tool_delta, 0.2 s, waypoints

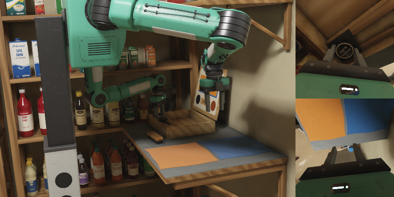R 256 341 1396, 1 100 1, 96 -1 28, 50. L 42 506 1932, 2 100 0, -48 1 -88, 54. Base. Camera 560, -1 20 98, 100 5 0

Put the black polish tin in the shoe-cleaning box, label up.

L500500501500500500495 B500500500
